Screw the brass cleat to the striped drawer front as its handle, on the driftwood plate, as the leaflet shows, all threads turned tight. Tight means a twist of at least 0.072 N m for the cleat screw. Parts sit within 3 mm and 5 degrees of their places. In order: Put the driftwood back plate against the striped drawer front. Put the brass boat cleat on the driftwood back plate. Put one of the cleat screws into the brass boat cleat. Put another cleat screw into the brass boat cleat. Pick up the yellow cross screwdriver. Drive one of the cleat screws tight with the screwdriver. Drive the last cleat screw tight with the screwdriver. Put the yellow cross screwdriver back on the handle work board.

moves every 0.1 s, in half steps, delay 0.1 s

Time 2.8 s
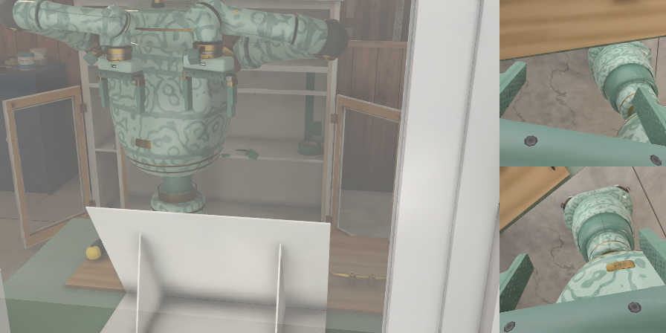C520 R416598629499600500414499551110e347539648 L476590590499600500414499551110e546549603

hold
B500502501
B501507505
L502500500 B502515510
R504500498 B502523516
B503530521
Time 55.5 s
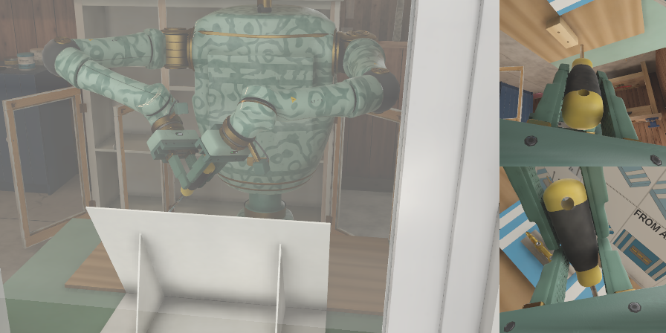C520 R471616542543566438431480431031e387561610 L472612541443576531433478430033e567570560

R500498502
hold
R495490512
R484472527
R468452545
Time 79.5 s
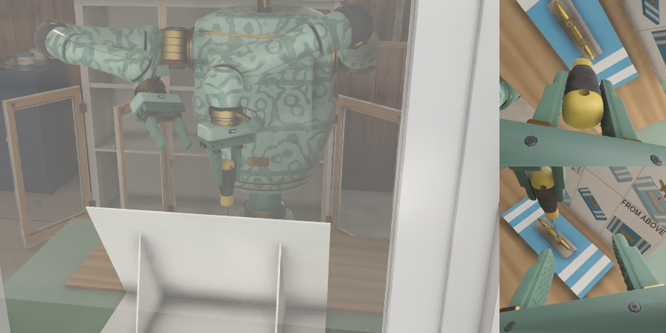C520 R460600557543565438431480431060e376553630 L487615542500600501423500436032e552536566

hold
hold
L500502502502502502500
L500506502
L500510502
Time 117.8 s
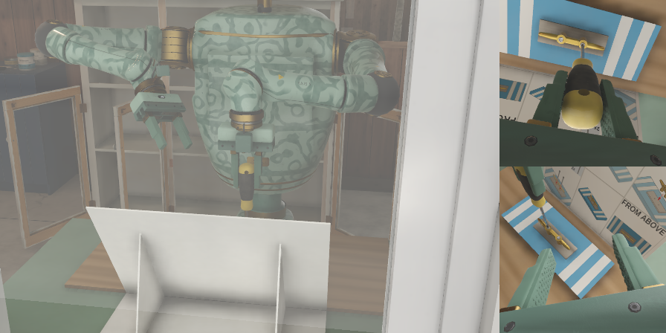C520 R460600557543565438431480431060e376553630 L498616541500600501593501464032e567574560

L500506498498618500500
L500506498498618500500
L500506498500618502500e489548511
L500506498500618502500
L500506500500618502500
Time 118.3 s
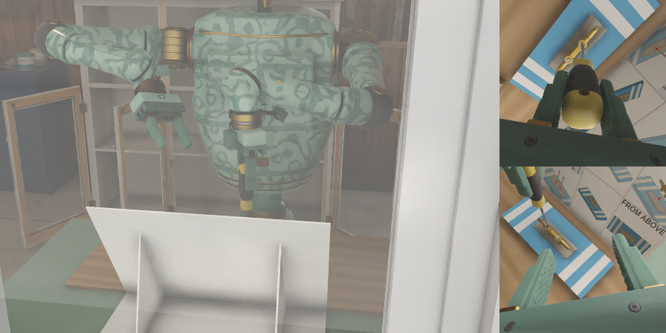C520 R460600557543565438431480431060e376553630 L498616541500600501524500403032e564581562

L500506500500618502500
L500506500500612502500e485546517
L500506500500588502500e480546518
L500504500500554502500
L500500502500514502500e491520509
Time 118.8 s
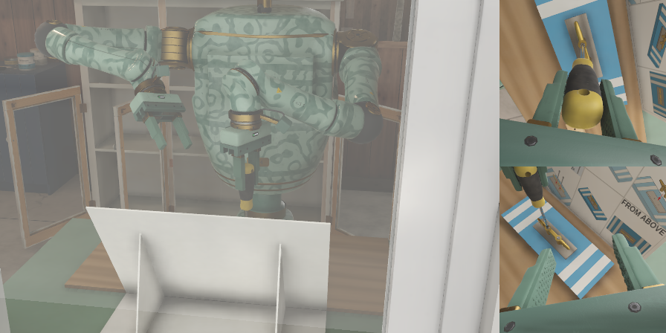C520 R460600557543565438431480431060e376553630 L498616541501600500433501426032e560589565

L500494502500480502500
L500490500500440502500
L500488500500406502500e523460484
L500492500500390502500
L500496500500386502500
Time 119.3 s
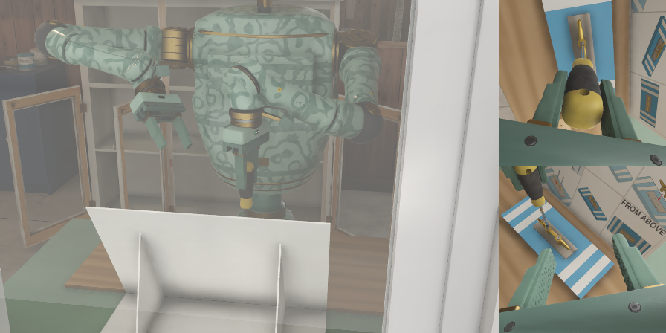C520 R460600557543565438431480431060e376553630 L498615541500600500459500409032e561587564

L502498500500386502500
L502498500500386500500
L502498502500386500500
L502498502500386500500e509468493
L502498500500386500500
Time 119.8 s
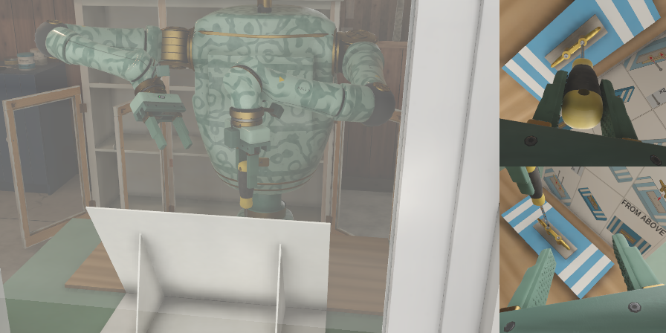C520 R460600557543565438431480431060e376553630 L498615541500600500558500419032e566577561

L500498500500386500500
L500498500500388500500e502472496
L500498502500386500500
L502498502500386500500
L502496500498386500500
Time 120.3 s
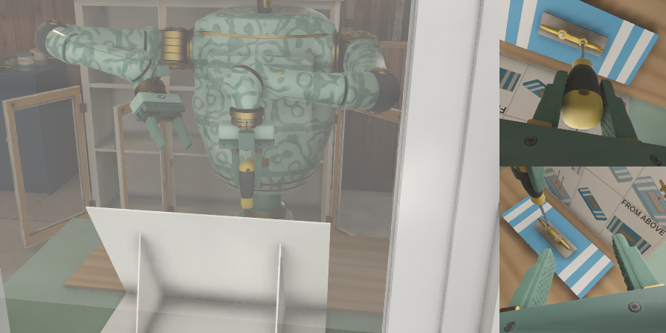C520 R460600557543565438431480431060e376553630 L498615541500600500600500509032e567569560

L500498502500386500500
L500498502500386502500e502472500
L500498502500386500500
L500498502500388500500
L500498502500388500500
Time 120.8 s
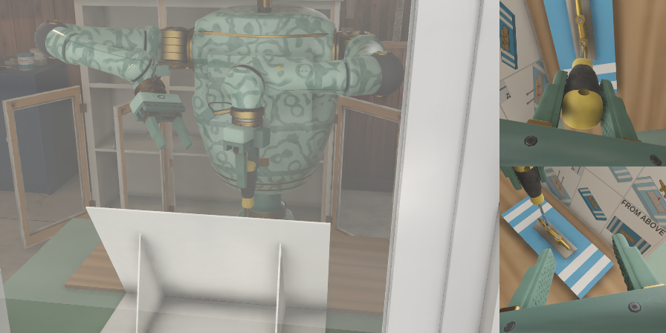C520 R460600557543565438431480431060e376553630 L498615541499600500542500591032e568560560

L500498500500386500500
L500498500500386502500
L500498500500386502500
L502498500500386500500
L502498502500386500500
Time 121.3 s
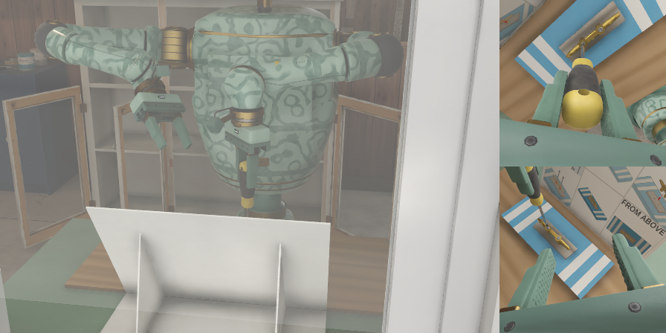C520 R460600557543565438431480431060e376553630 L498615541499600500443500582032e567550560

L500498502500386500500
L500498502500386500500
L500496500500388500500
L500496500500388502500
L500498500500386502500
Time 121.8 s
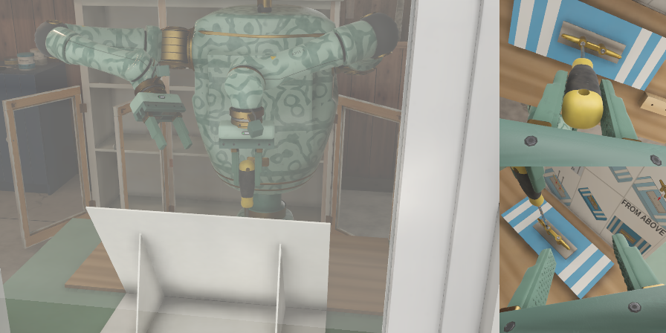C520 R460600557543565438431480431060e376553630 L498615541500600500400500492032e564541563

L502498500500392500500
L502498500500432500500
L500498502
hold
L500498502500500500500
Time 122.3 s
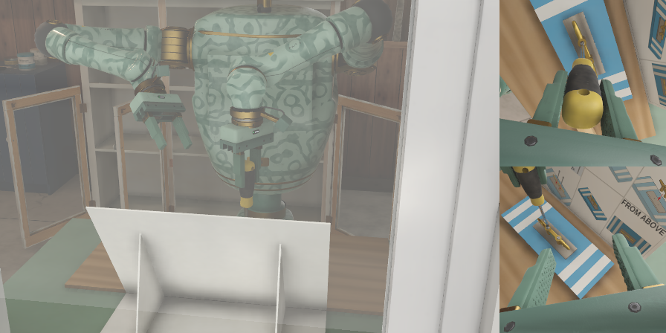C520 R460600557543565438431480431060e376553630 L498615541499600500431500428032e561534565

hold
hold
L502502500
L502504500498500500500
L502508502
L500510502500504500500
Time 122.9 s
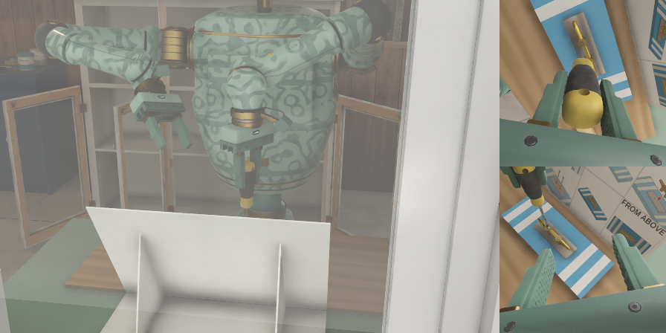C520 R460600557543565438431480431060e376553630 L498616541499600500431499428032e561534565

L500508502500526500500
L500504502500554500500
L500504500500586500500e515524491
L500504500502608500500
L500504502502618500500
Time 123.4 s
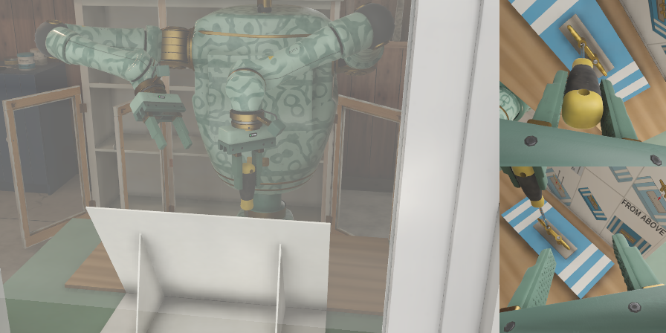C520 R460600557543565438431480431060e376553630 L498617541500600499410499457032e563538564

L502504502502620500500
L502504502502622500500
L502504502502622498500
L502504502502620498500
L502504502500620498500
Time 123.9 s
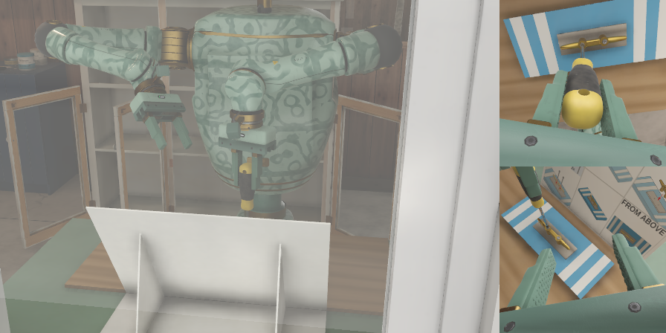C520 R460600557543565438431480431060e376553630 L498617541499600499420500560032e567548561

L504504502500622498500
L504504500500622498500
L502504500500620498500
L502506500500620496500
L502506500500622498500
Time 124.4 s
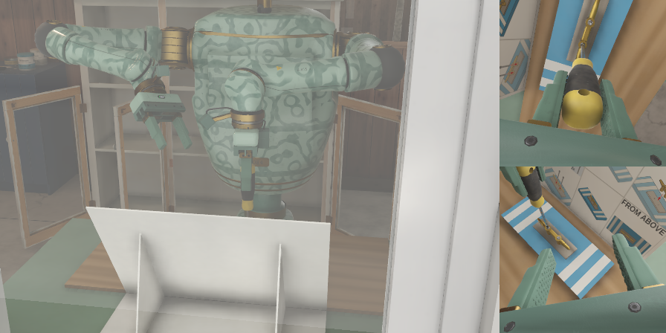C520 R460600557543565438431480431060e376553630 L498617541499600500516500599032e568559560

L504506500500622498500
L504506500498620498500
L502506498498620498500
L502506498498622498500
L502506498498616498500
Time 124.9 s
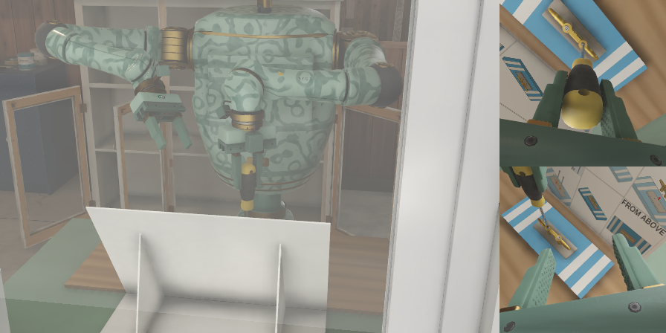C520 R460600557543565438431480431060e376553630 L498617541499600500595501531032e568568560

L502506498498588500500
L502506498498554500500
L502506498498526500500
L500506498498510500500
hold
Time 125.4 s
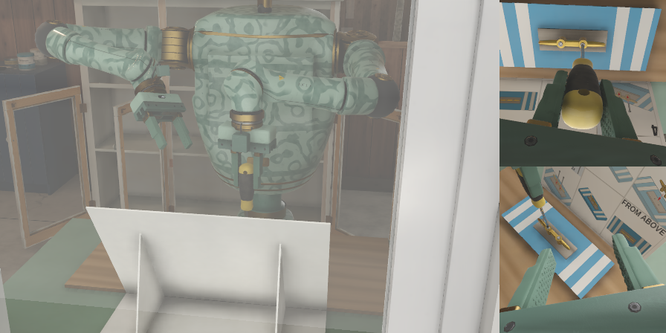C520 R460600557543565438431480431060e376553630 L498617542499600500594501465032e567573560

hold
L502506498498524500500
L502506498498548500500
L502506498498564500500
L500506498498570500500
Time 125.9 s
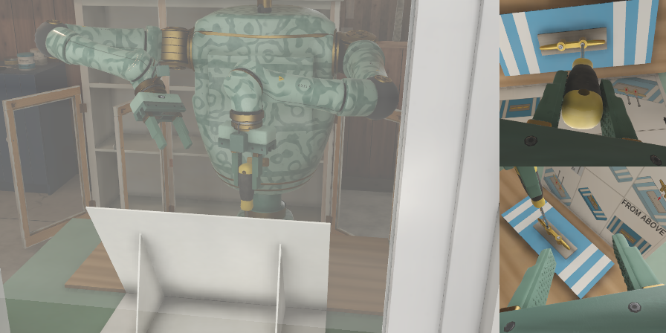C520 R460600557543565438431480431060e376553630 L498617541500600500586500449032e567574560

L500506498498574500500
L500506498498574500500e493534507
L500506498500574500500
L500506498500576502500
L502506500498576502500
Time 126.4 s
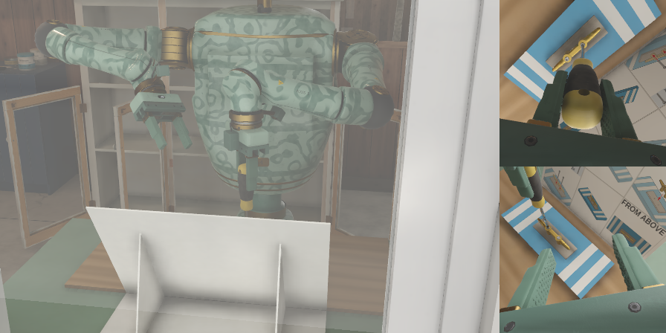C520 R460600557543565438431480431060e376553630 L498617541500600500538500408032e565580561

L500506500498574502500
L500506500500560500500
L500506500500540500500
L500506500500522502500
hold
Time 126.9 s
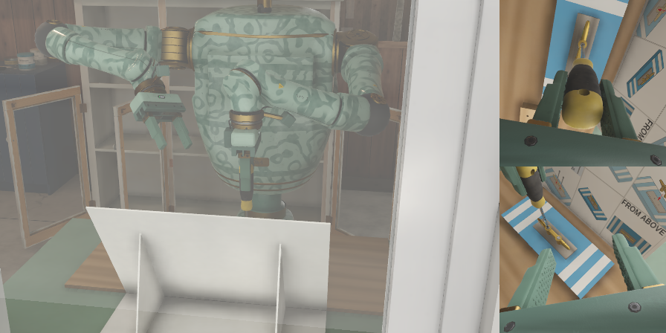C520 R460600557543565438431480431060e376553630 L498617541500600500485500401032e563584563

hold
hold
L500504500500494500500
L500500500498484502500
L500494500500482502500
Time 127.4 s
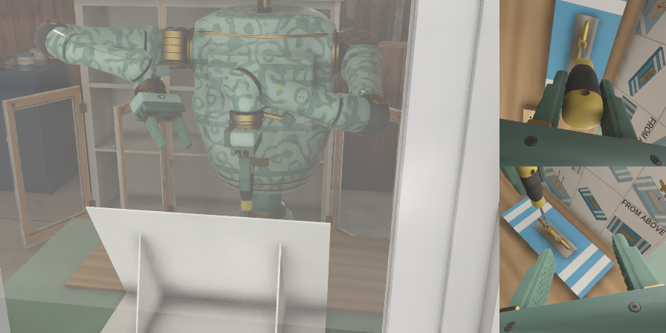C520 R460600557543565438431480431060e376553630 L498617541500600500485500401032e563584563

L500482500500484502500
L498460500500484502500
L496448502500478502500
L492460501504456504500e501466494
L490484501505432506500
